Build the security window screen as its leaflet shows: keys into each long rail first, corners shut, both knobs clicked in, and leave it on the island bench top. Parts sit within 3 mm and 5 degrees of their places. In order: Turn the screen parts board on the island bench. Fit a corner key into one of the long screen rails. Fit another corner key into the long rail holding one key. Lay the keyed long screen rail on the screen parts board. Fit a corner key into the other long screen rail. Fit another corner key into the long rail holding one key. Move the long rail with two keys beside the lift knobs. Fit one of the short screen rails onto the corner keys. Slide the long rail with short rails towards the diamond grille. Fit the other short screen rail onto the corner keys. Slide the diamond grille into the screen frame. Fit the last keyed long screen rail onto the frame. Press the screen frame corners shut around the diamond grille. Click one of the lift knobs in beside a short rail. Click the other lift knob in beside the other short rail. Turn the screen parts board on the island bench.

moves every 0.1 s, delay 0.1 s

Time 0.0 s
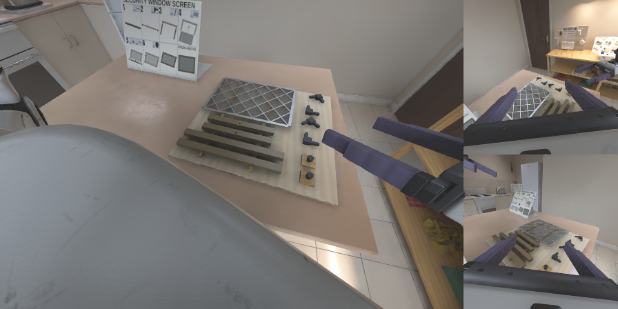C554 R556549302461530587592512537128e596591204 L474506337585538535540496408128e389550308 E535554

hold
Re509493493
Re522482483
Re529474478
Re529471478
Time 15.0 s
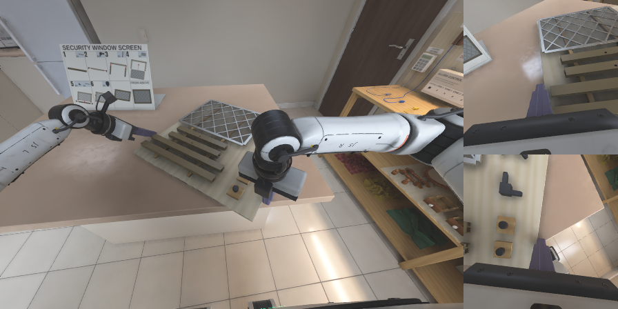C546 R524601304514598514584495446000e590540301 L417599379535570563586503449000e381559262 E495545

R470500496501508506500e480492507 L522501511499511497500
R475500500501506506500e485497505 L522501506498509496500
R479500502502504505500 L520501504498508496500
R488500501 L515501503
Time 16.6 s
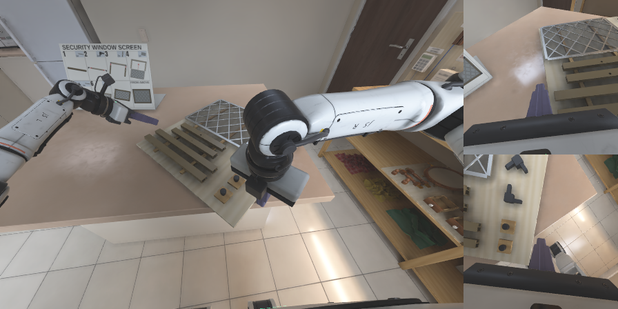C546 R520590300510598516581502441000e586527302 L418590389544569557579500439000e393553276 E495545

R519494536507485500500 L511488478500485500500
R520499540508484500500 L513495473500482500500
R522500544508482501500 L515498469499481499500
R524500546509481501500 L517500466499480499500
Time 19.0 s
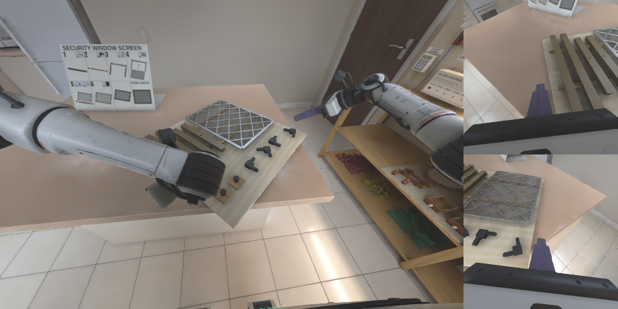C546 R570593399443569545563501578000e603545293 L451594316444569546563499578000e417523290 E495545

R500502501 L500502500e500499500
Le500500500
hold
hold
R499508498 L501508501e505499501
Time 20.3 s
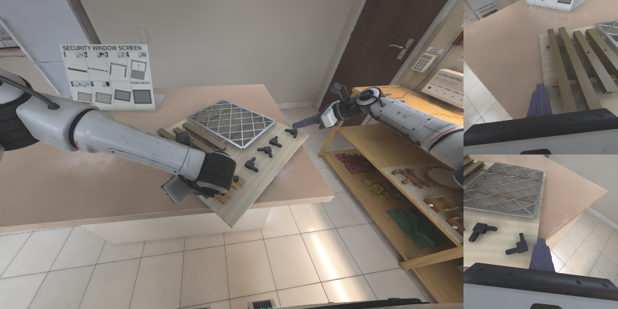C546 R569600394448569550567497575000e612549286 L453599321442569543562503578000e424523292 E495545

R485502475497502503500 L500502513502509496500
R485502469496504503500 L498502515502511496500
R486502464496505503500 L496502517502512496500
R485503460496507503500 L493502522502514496500
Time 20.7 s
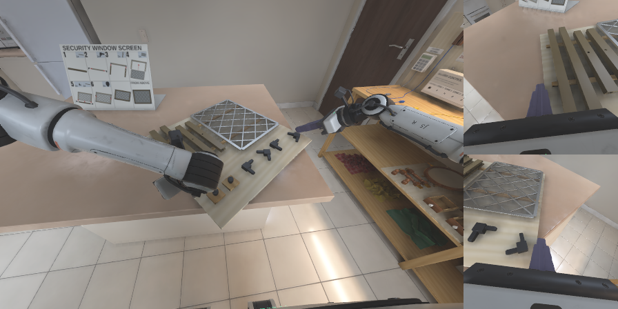C546 R571599386453569555573496568000e621547277 L449599325446569549569503572000e417521290 E495545

R484503456496510504500 L491502527501517496500
R481503454496512504500 L490502533501519496500
R478503455497512503500 L491502537501520496500e467494480
R475504460497512504500 L493502542501520496500e472496481
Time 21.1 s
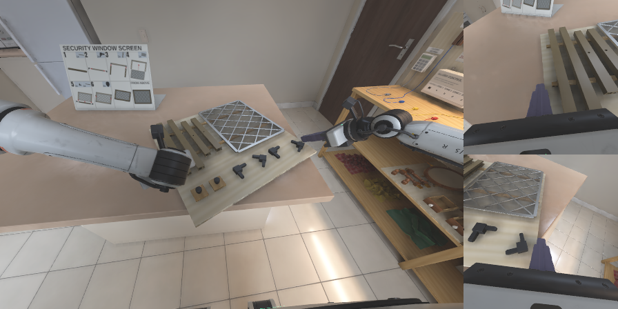C545 R572599368467569564587496549000e632542259 L439599336459569560584502555000e400518282 E495545

R472504464497513504500 L495502546501520497500e476499483
R470504470497512504500 L498502547500520497500e481502486
R469504475497510505500 L501502546500519496500e485503489
R470504481497508505500 L504502541500517496500e490508494
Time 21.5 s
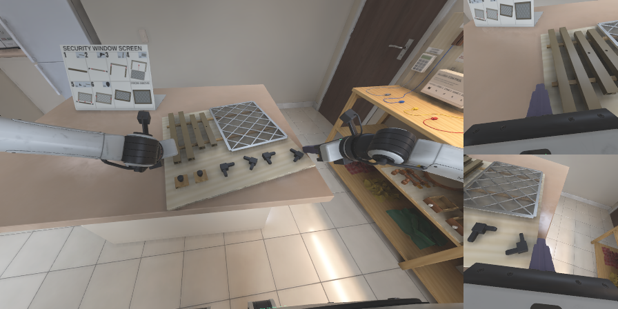C545 R568599355484569571596495527000e633542257 L431599356474569568594503533000e391518275 E495545

R471504486498507504500 L507502536500515497500
R473504490498505504500 L510502529501512497500
R475504492498503504500 L512502523501510497500
R478503494498501504500 L514502517500509497500
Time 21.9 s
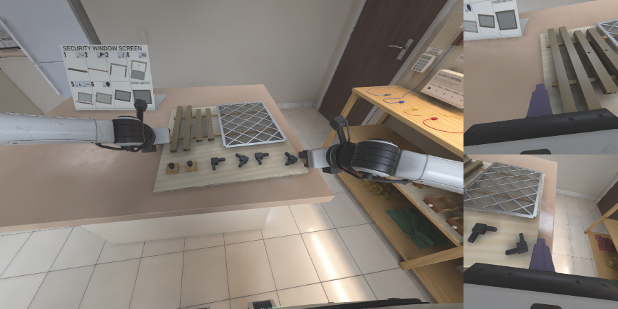C545 R563599350493569572599496513000e631545262 L428600369484569570598503520000e390520275 E495545

R481503495499500504500 L514502512500508496500e499507501
R489503498 L510502505e493509496
R497503500 L504502500e491509494
R505502501 L496500498e490505492
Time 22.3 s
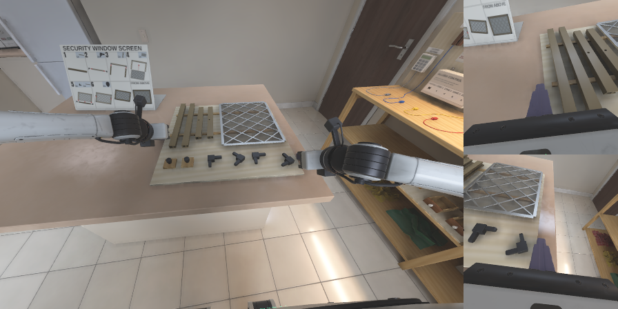C545 R560599348496569573600497508000e629546264 L427600375489569571599502513000e389522275 E495545

R512500502 L490499497e490501491
R511498502 L490498498e493499493
hold
hold
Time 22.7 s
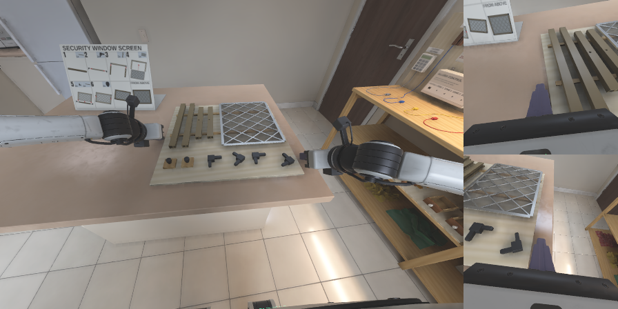C546 R564599348493569572599500511000e632544260 L424599374492569572599500511000e386523271 E495545

hold
hold
hold
R500487500 L500495500
R497473499 L500488500
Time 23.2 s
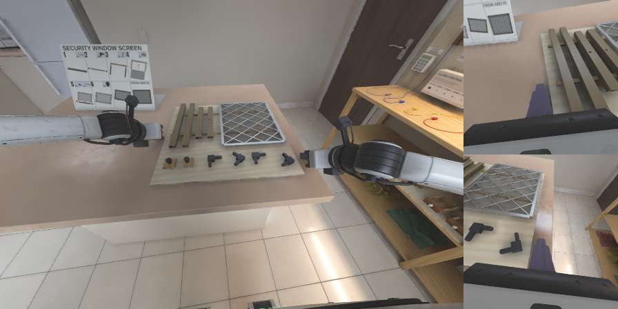C546 R564599348492569572599500511000e632544260 L424599374493569572599499511000e386523271 E495545

R484468496 L500482500
R468471493500500500528 L501479501500500500536
R456483491 L506479505
R449495490501500500500e470508546 L512479508501500500500
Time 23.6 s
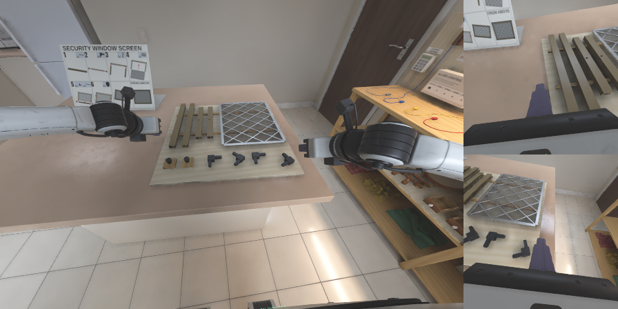C546 R557587347492569572599500511000e629543265 L424592374493569572599499511000e385520270 E495545

R447501490502500500500e463510548 L518484512e514490510
R446501489e456511547 L522490514502500501500e518493514
R446501489501500501500e451511543 L523495516e519498516
R446501489501500500500e447510539 L524499516502501500500e520501516
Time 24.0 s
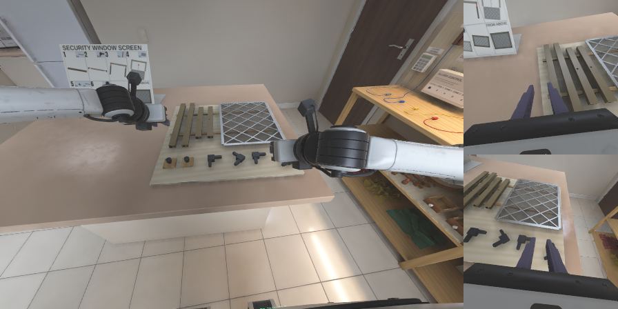C546 R534585342492568573599500511028e613547285 L431585379492568573599500511036e391516274 E495545

R446501488501500500500e443508534 L524500515502501500500
R446501489502500500500e441494530 L523500514502500500500
R446501488e440478526 L521499513502500500500
R447501488501500501500e440469520 L518499512
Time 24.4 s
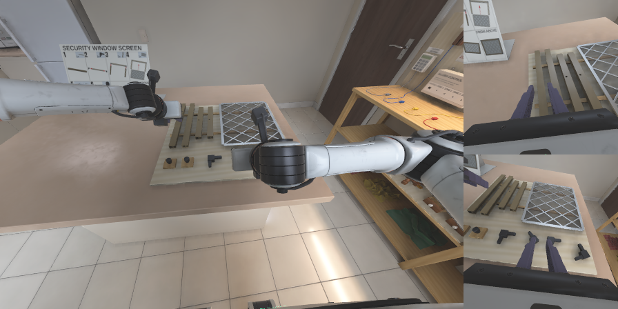C546 R507587336493566575599499510028e581546303 L443585386492566575599500510036e402517282 E495545

R451501489501500501500e443468513 L515499510501500500500
R456501490e449468506 L514500509502500500500
R464501492e458472501 L511500507
R473500494500499500500e470481499 L509499506
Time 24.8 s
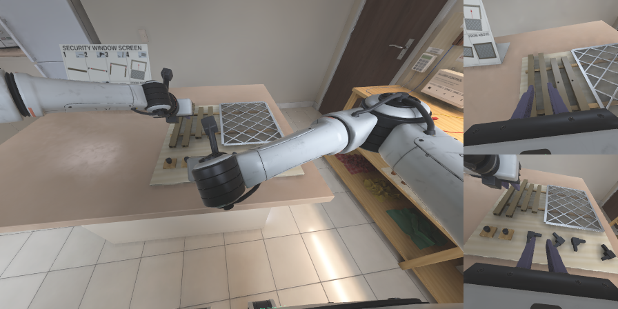C546 R488587332493564576600500509028e563535307 L449585390492565576599500510036e407518285 E495545

R485500496e485493499 L505500503
Re495496499 L502499501
R500500500500500501500
hold
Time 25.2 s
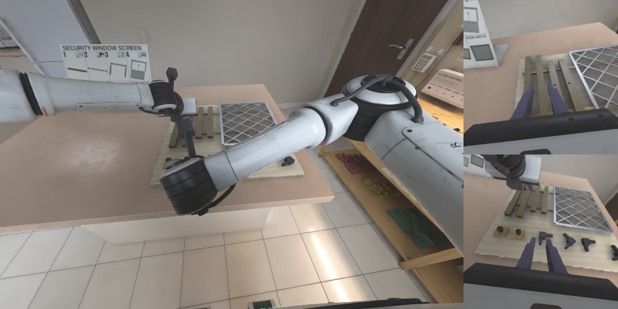C546 R481586330493564576600500510028e554529306 L451584392492564576599499510036e409518286 E495545

hold
R500509507 L499508507
R499517514 L499517514
R499521517 L499522517
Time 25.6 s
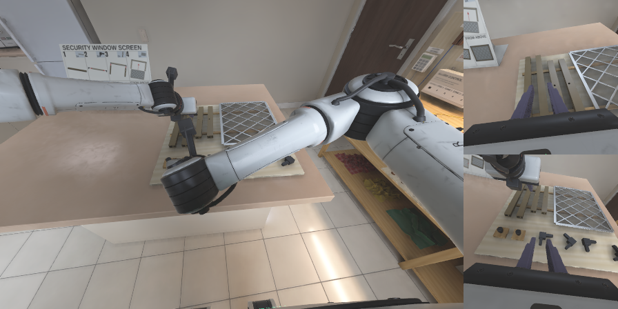C545 R481587331492564576600500510028e554530307 L451585393492564576599499510036e410519287 E495545

R499520516 L498520516
R499515512 L499515511
R499511508 L500510507
L500505504
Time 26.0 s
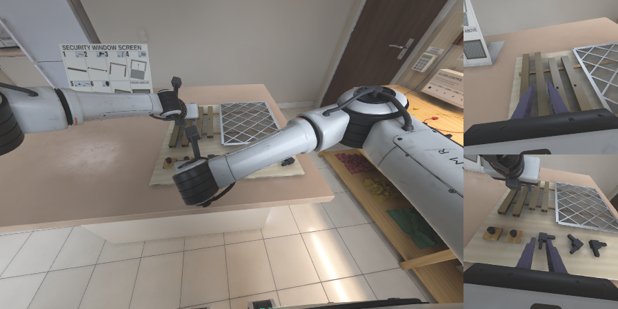C546 R480596338493564576600500510028e555534307 L450594399492564576599499510036e414526290 E495545

hold
hold
R500500500500500500472 L500500500500501500464
hold
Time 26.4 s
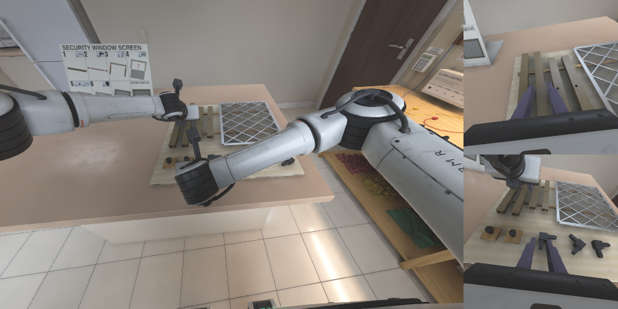C546 R480597338492564576600500510028e555535307 L450595401492564576599499510036e415527290 E495545

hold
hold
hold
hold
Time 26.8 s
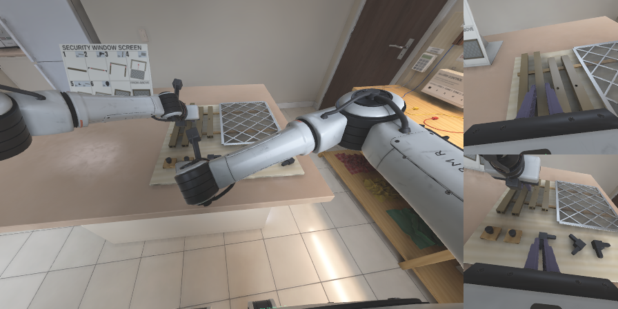C546 R480597338492564576600500510009e555535307 L450595401493564576600500509023e415527290 E495545

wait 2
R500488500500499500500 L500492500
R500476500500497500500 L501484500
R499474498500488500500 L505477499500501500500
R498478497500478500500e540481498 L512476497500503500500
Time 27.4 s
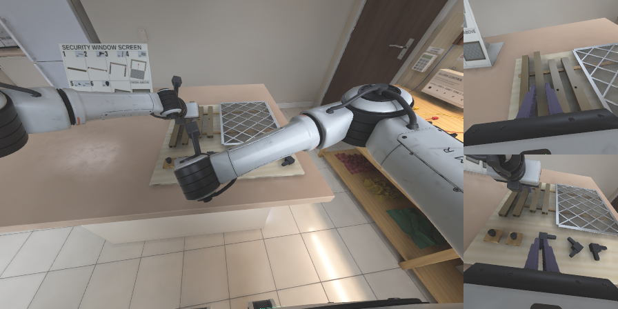C546 R480592338491564576599500512009e557532307 L450592401493564576600500509024e415526290 E495545

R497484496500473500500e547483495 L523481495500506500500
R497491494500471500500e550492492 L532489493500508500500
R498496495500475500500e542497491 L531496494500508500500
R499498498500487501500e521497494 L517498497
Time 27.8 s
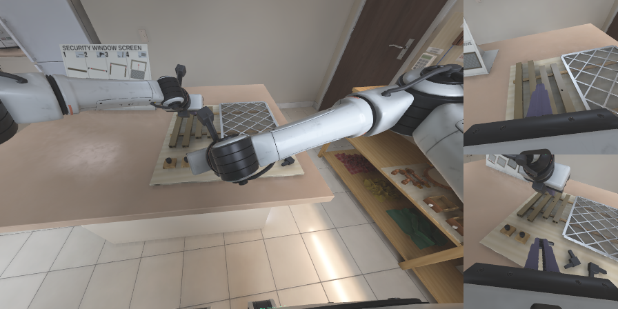C546 R479585337464564567588500548009e576527305 L460584399499564577600500501000e415521290 E495545

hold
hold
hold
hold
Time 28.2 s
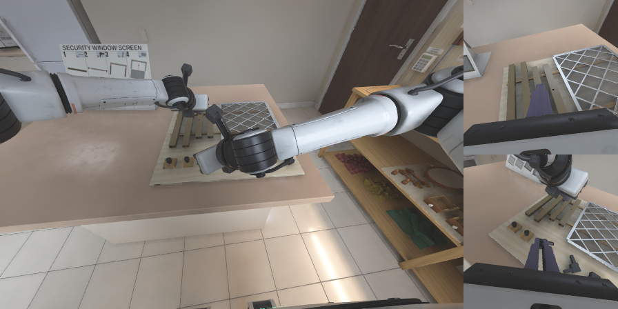C546 R478585336456564563582500558009e581526303 L464583398502564577600500498000e417521290 E495545

R499506504 L497500498500499500536
R497512509 L493501497500498500500
R497513509 L491501496500498500500
R498511507 L490501495500497500500
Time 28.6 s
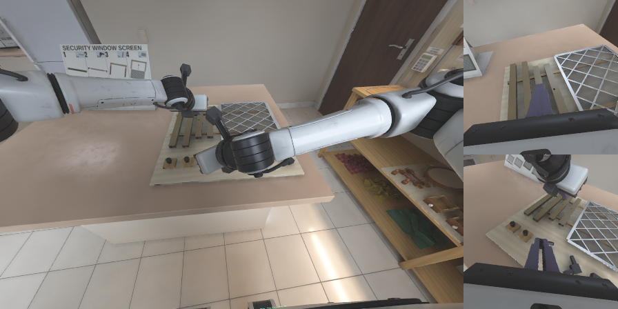C546 R478587338456564563582500558009e581528304 L462584397501564577600499499000e415521289 E495545

R500508502 L488500494500497501500
R502507497 L488501493500497501500
R504507494 L489501494500497500500
R505509494 L489501495500497500500
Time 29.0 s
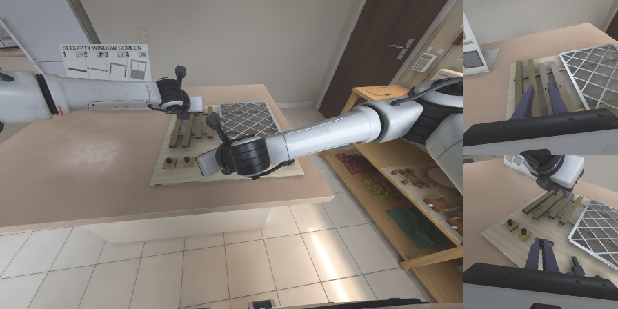C546 R478591339455564563582500558009e580531304 L458584394497564577600500503036e412520288 E495545

R504510494 L491501495500497500500
R504510494 L492501496
R504510495 L493501497499498500500
R503509496499500499518e500502500 L494500498
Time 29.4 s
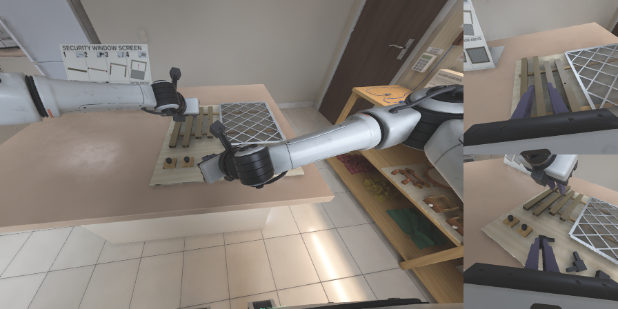C546 R479594337455563563582500558009e582533304 L454584392494564577600500507036e409520287 E495545

R502507497e499500501 L497500498
Re498499500
hold
hold
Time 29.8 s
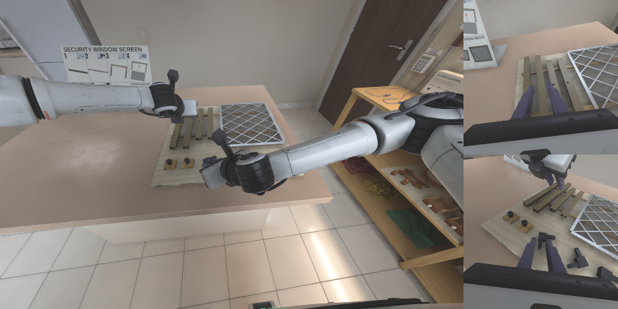C546 R480598336456564563582500558027e582535304 L452585391493564576600500509036e408520287 E495545

hold
hold
hold
R500501501 L500508507
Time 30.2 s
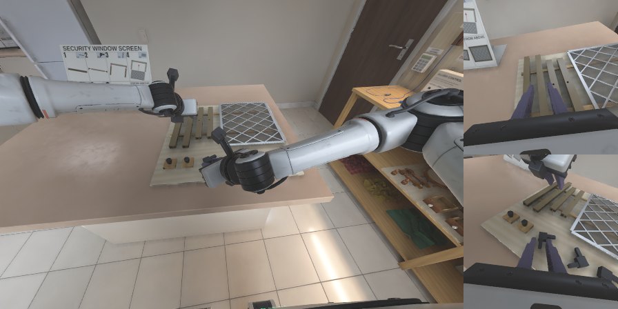C546 R480597336456564563582500558027e581534304 L452585391493564576600500509036e408520286 E495545

R499501501500501500500 L499517514
R499502502 L499521516
R498502501500501500500 L499519515
R499501500 L500515511501500500500
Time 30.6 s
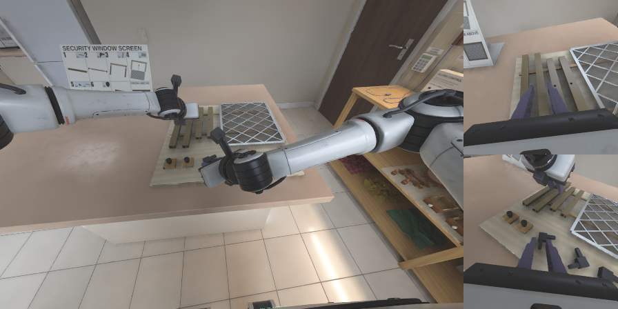C546 R480597336456564563582500557027e581534304 L451592397493565576600500509036e412524289 E495545

R499500501 L499510507
R500500501 L500505504
hold
hold
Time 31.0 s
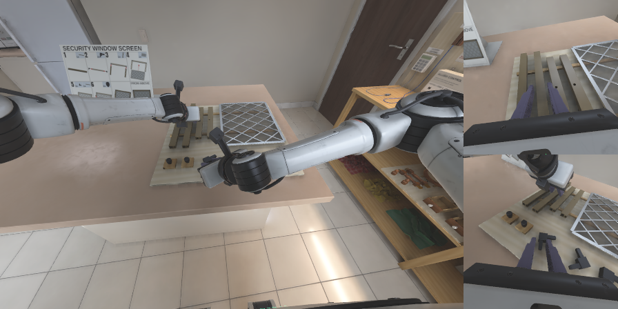C546 R479598336457564564583500556027e580535304 L451596400493564576600500509036e414529290 E495545

R500500500500500500473 L500499500500500500464
hold
hold
hold
hold
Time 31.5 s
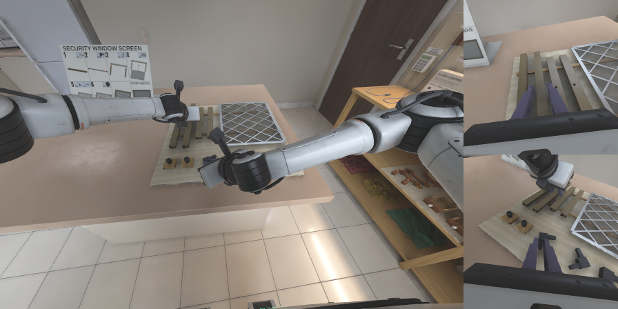C546 R479598336457564564583500556009e580535304 L451596400493564576600500509030e414529290 E495545

hold
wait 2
R500489500 L500489500
R500478499500498500500 L502479499e500486498
R499474497500489499500e517477493 L515473496500504500500e502483499
